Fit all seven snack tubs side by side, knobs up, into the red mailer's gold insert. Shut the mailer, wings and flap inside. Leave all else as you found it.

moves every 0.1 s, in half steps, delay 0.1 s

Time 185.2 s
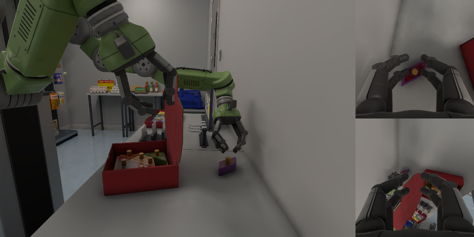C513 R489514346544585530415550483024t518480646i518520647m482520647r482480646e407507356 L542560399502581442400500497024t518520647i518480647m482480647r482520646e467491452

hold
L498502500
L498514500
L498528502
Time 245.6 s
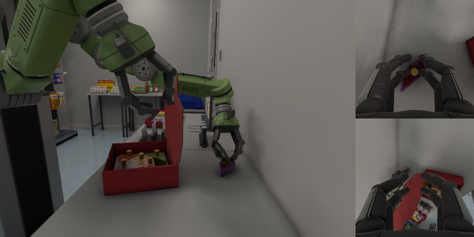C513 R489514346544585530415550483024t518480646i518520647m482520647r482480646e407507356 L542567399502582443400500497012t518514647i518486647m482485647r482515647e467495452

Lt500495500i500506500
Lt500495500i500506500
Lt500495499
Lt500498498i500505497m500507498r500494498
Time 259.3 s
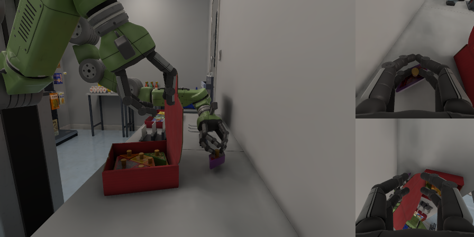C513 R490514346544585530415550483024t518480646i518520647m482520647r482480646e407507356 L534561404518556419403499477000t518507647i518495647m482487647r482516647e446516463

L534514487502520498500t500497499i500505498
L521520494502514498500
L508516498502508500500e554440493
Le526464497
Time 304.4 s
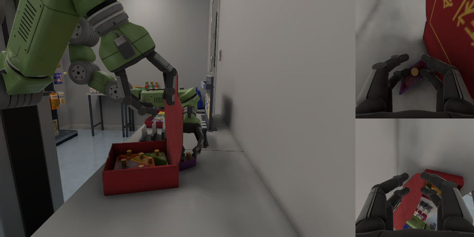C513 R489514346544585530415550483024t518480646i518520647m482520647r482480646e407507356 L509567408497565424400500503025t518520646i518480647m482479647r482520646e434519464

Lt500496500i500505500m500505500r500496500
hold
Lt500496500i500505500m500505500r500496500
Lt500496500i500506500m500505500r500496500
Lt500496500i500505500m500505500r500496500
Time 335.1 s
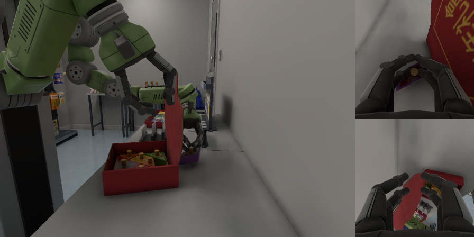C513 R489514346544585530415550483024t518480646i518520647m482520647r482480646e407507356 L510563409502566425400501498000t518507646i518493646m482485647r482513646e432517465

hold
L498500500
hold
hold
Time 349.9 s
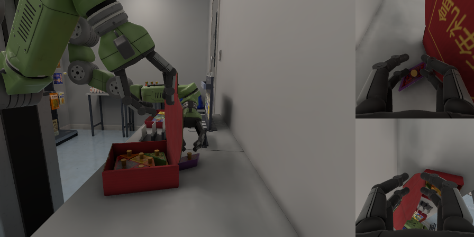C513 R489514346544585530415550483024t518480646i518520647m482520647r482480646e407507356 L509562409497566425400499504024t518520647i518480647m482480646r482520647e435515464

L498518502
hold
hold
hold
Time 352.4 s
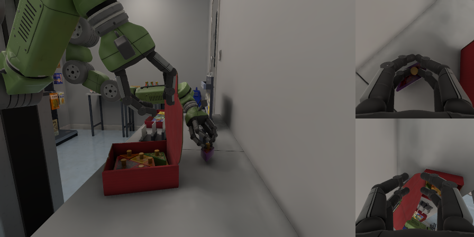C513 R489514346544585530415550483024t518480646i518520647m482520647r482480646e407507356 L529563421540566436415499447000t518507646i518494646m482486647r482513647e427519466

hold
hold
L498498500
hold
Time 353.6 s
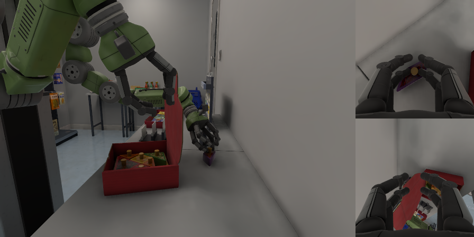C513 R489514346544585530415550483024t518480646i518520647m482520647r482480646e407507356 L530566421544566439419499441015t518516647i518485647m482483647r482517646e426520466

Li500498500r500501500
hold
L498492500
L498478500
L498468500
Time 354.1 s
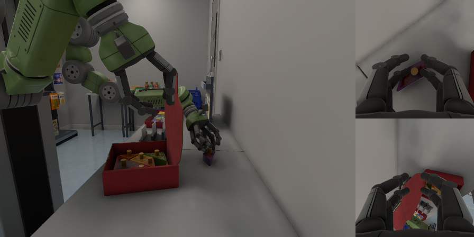C513 R489514346544585530415550483024t518480646i518520647m482520647r482480646e407507356 L530566421544566439419499441024t518520647i518480647m482480647r482520646e426520466

L498466500502502498500
L498474500
L500486500
hold
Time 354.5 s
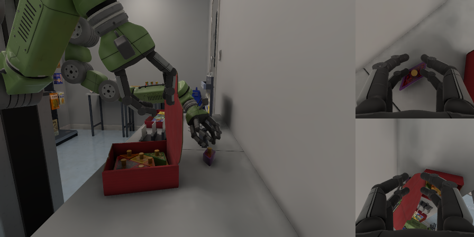C513 R489514346544585530415550483024t518480646i518520647m482520647r482480646e407507356 L530560421544566439419501442024t518520647i518480647m482480647r482520646e426518466

hold
L498498500
L498506500
L498520500
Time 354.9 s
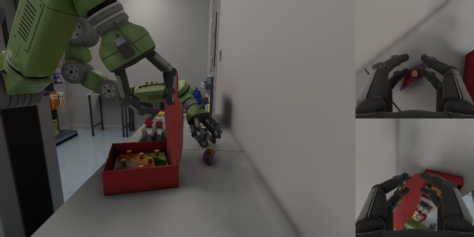C513 R489514346544585530415550483024t518480646i518520647m482520647r482480646e407507356 L531560421544566439419501442024t518520647i518480647m482480647r482520646e426518466

L498530498
L498530500
L498524500
hold
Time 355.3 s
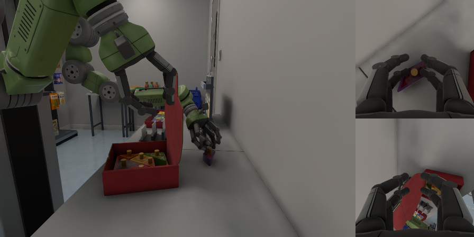C513 R489514346544585530415550483024t518480646i518520647m482520647r482480646e407507356 L531566421544566439419501442024t518520647i518480647m482480647r482520646e426520466

hold
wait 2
Lt500497500i500503500m500503500r500498500
Lt500495500i500505500m500505500r500495500
Lt500495500i500505500m500505500
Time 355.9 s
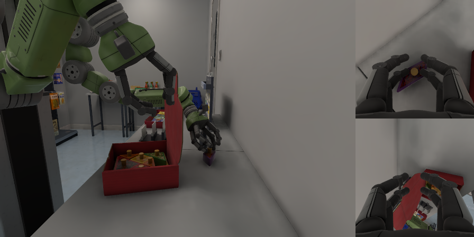C513 R489514346544585530415550483024t518480646i518520647m482520647r482480646e407507356 L531566421544566439419501442023t518519647i518480647m482480647r482520646e426520466

Lt500495500i500505500m500505500r500495500
Lt500495500i500505500m500505500r500495500
Lt500495500i500505500m500503500r500495500
Lt500495500i500506500m500500499r500500499
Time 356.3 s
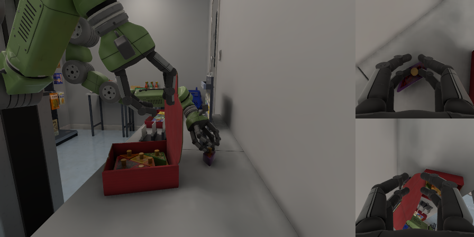C513 R489514346544585530415550483024t518480646i518520647m482520647r482480646e407507356 L531566421544566439419501442011t518513647i518486647m482485647r482515647e426520466

Lt500495500i500506500m500500499r500501499
Lt500495500i500506500
Lt500499499i500502499m500503499r500497499
L496496501t500497498i500506497m500509498r500491498
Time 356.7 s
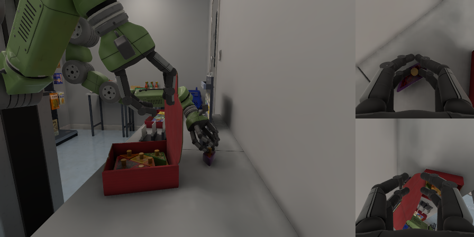C513 R489514346544585530415550483024t518480646i518520647m482520647r482480646e407507356 L531566421544566439419501442000t518507647i518492647m482484647r482516646e426520466

L494482499500504500500t500496497i500507496m500510497r500490497
L491470496500512500500
L479468488500522500500t500498499i500503498m500505498r500495498
L465474480500532500500
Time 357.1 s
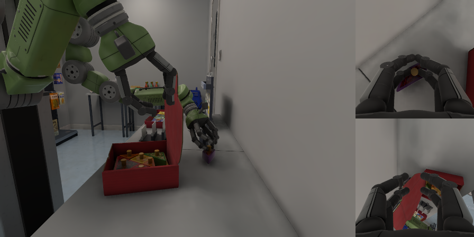C513 R489514346544585530415550483024t518480646i518520647m482520647r482480646e407507356 L530563421542566437417501445000t518506646i518494646m482486647r482514646e426519466

L456482476500538500500
L454490475498540500500i500503499
L452496473498540500500
L451500471500540500500
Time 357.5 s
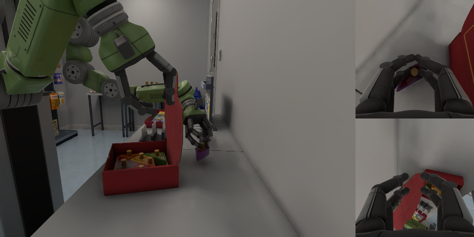C513 R489514346544585530415550483024t518480646i518520647m482520647r482480646e407507356 L523560416528566430407501464000t518506646i518493646m482486647r482514646e428517466

L451508471500538500500
L454518475500536500500
L468528482500526502500
L484528493500516502500
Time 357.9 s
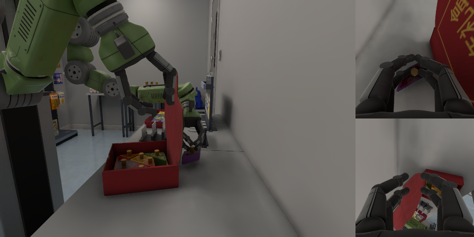C513 R489514346544585530415550483024t518480646i518520647m482520647r482480646e407507356 L511562409505566425400501494000t518506646i518493646m482486647r482514646e431516464

L494520499500508500500
hold
hold
hold
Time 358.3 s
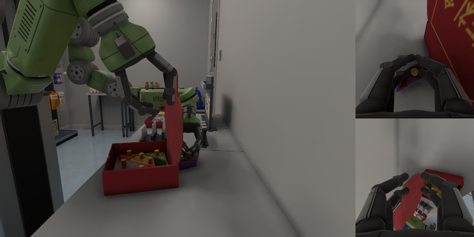C513 R490514346544585530415550483024t518480646i518520647m482520647r482480646e407507356 L509566408499566425400501501000t518506646i518493646m482486647r482514646e433517464

hold
hold
Lt500500499i500502499m500504498r500496499
Lt500505500i500496500m500500499r500500499
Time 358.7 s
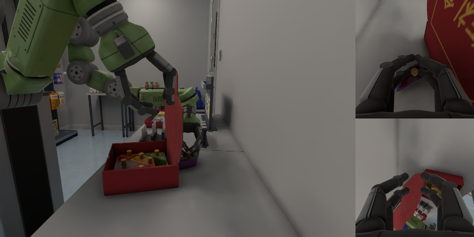C513 R489514346544585530415550483024t518480646i518520647m482520647r482480646e407507356 L509566408499566425400501501000t518506646i518493646m482486647r482514646e433517464

Lt500511501i500489501m500496500r500504500
Lt500512501i500487501m500495500r500505500
Lm500495501r500505501
Lm500497500
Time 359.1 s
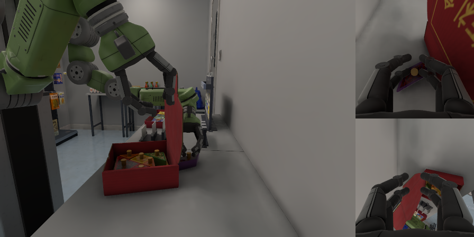C513 R489514346544585530415550483024t518480646i518520647m482520647r482480646e407507356 L509566408499566425400501501018t518518647i518483647m482482647r482518646e433517464

hold
hold
L498488500
L498472500
L502454500
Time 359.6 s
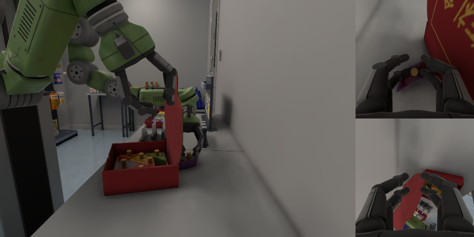C513 R489514346544585530415550483024t518480646i518520647m482520647r482480646e407507356 L509566408499566425400501501024t518520647i518480647m482480647r482520647e433516464

L506442499
L509452496498502500500
L513486495
L506512499498504502500
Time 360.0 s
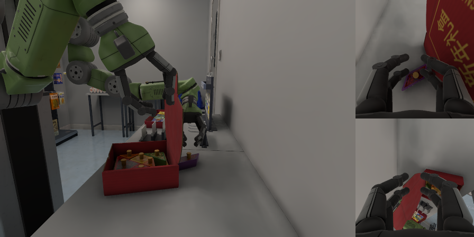C513 R489514346544585530415550483024t518480646i518520647m482520647r482480646e407507356 L510556408499566424400501502024t518520647i518480647m482480647r482520647e434513464

L489522506
L481516508
L485508505
hold
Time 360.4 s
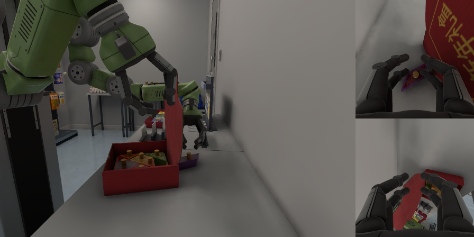C513 R490514346544585530415550483024t518480646i518520647m482520647r482480646e407507356 L510559408497565424400499503024t518520647i518480647m482480647r482520647e434514464

hold
hold
hold
L498514502
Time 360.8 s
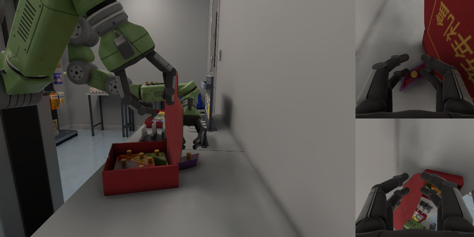C513 R489514346544585530415550483024t518480646i518520647m482520647r482480646e407507356 L509559408497565424400500503024t518520647i518480647m482480647r482520647e434514464

L498528502
L498532502
L498528502
L498518500
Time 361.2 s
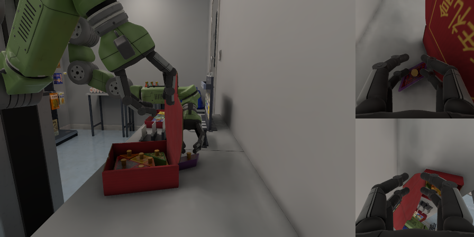C513 R489514346544585530415550483024t518480646i518520647m482520647r482480646e407507356 L509564409497565424400500503024t518520647i518480647m482480647r482520647e434515464

L498506500
hold
hold
Lt500495500i500505500m500505500r500494500
hold
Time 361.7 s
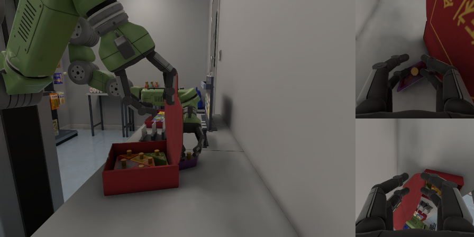C513 R489514346544585530415550483024t518480646i518520647m482520647r482480646e407507356 L509566409497565424400500503024t518520647i518480647m482480647r482520647e434516464

Lt500495500i500505500m500505500r500494500
Lt500495500i500506500m500505500r500494499
Lt500495500i500505500m500505500r500494499
Lt500495500i500506500m500501500r500498499
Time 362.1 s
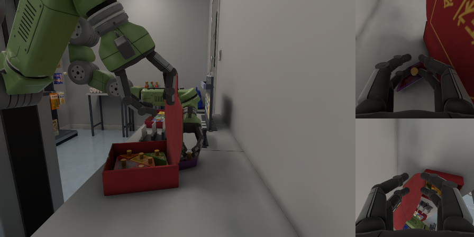C513 R489514346544585530415550483024t518480646i518520647m482520647r482480646e407507356 L509566409497565424400500503013t518514647i518486647m482484647r482515647e434516464

Lt500495500i500506499m500500499
Lt500495500i500506500m500500499r500499499
Lt500495500i500505500
Lt500499499i500503499m500505499r500495499
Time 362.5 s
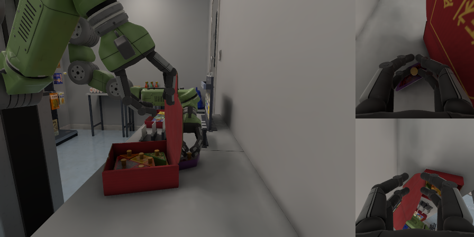C513 R489514346544585530415550483024t518480646i518520647m482520647r482480646e407507356 L509566409497565424400500503000t518508647i518492647m482484647r482514647e434516464

L500488502502496500500t500496498i500507496m500510497r500491497
L505474505502490500500t500499498i500504497m500507498r500494498
L517464513500478498500
L533466524500464498500
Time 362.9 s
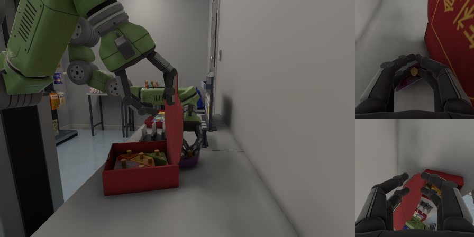C513 R490514346544585530415550483024t518480646i518520647m482520647r482480646e407507356 L510564409500566425400500500000t518507646i518494646m482485647r482513647e433516464

L547474531500452500500t500498499
L556486536500446500500
L558502537500446500500
L558516537500448500500
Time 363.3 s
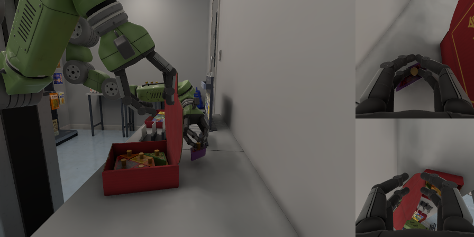C513 R489514346544585530415550483024t518480646i518520647m482520647r482480646e407507356 L520559415523566428405500469000t518507646i518494646m482485647r482513647e428516466

L547526529500456498500
L526534517500470498500
L507530507500484498500
hold
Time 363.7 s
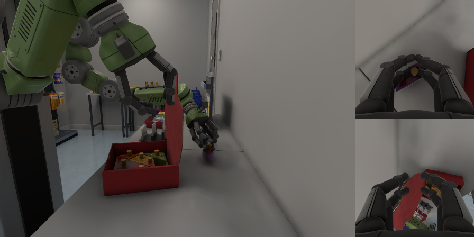C513 R490514346544585530415550483024t518480646i518520647m482520647r482480646e407507356 L530564421544565438418500442000t518507646i518494646m482485647r482513647e426519466

L498502500
hold
hold
hold
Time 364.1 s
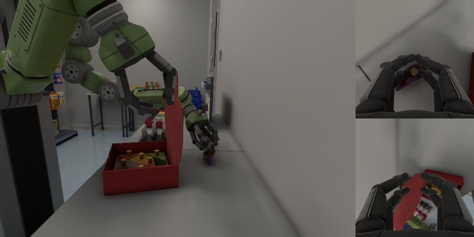C513 R489514346544585530415550483024t518480646i518520647m482520647r482480646e407507356 L531566421545565439420500440000t518507646i518494646m482485647r482513647e425520466

hold
hold
hold
hold
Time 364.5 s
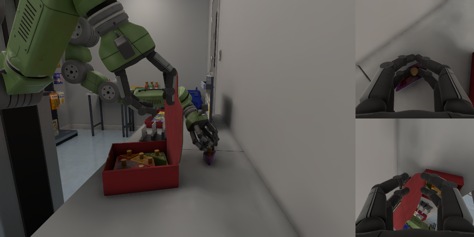C513 R489514346544585530415550483024t518480646i518520647m482520647r482480646e407507356 L531566421545565439420500440000t518507646i518494646m482485647r482513647e425520466

hold
Lt500499499i500501499m500505498r500496498
Lt500505500i500495500m500501499r500500499
Lt500511501i500488501m500496500r500505500
Lt500512501i500487501m500495500r500506500
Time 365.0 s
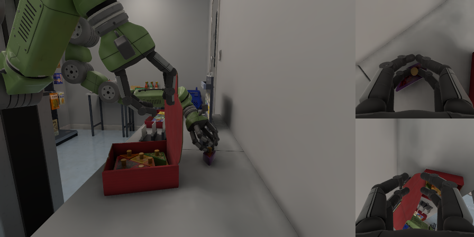C513 R489514346544585530415550483024t518480646i518520647m482520647r482480646e407507356 L531566421545565439420500440000t518508645i518493645m482485647r482514647e425520466

Lm500495500r500506500
hold
Lr500502500
hold
L498490500
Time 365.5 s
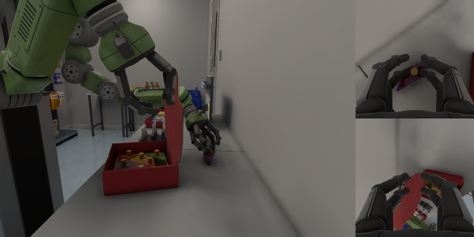C513 R489514346544585530415550483024t518480646i518520647m482520647r482480646e407507356 L531566421545565439420500440023t518520647i518481646m482480647r482520647e425520466

L498472500
L498454502
L497442507
L498454513
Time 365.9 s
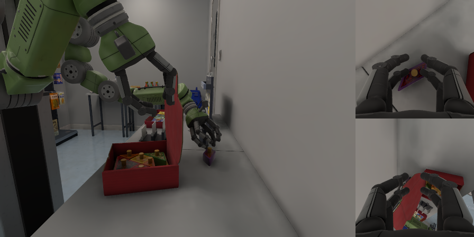C513 R489514346544585530415550483024t518480646i518520647m482520647r482480646e407507356 L531561421546565439420500440024t518520647i518480646m482480647r482520647e425519466

L499484516500504502500
L498510509
L498520490
L498520482502502500500
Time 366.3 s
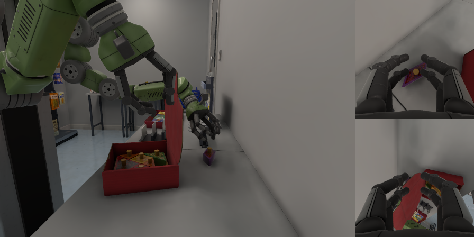C513 R489514346544585530415550483024t518480646i518520647m482520647r482480646e407507356 L530557424544566439419500441024t518520646i518480646m482480647r482520647e426517466

hold
hold
hold
L498498500
